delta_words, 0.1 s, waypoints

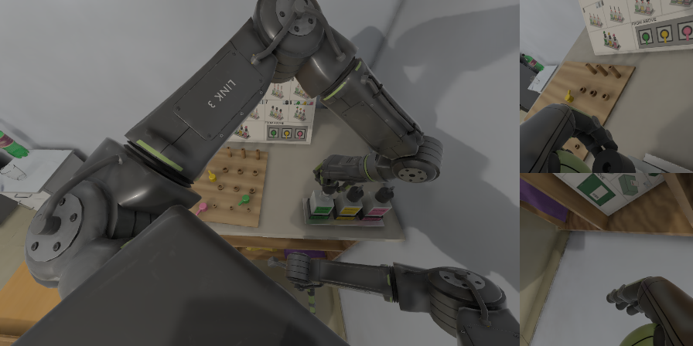R 193 732 52, 23 75 -62, 59 40 70, 96, tips 15 -12 123, 21 106 124, 4 106 125, -13 107 122, -28 104 102. L 197 444 293, 0 100 0, 76 0 -65, 32, tips 15 -22 124, 24 -68 125, 6 -68 125, -10 -43 56, -22 -42 51. Base. Head 37 53. Camera 1418, 0 80 60, 100 0 0

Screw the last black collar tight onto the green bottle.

R right 0 tipaway 0t500500500i500500500r500500500 L down 7 tipnear 1 cw 1 close 14t501485497i499505498m500508497r500500500l501500500 B500500500 E498500
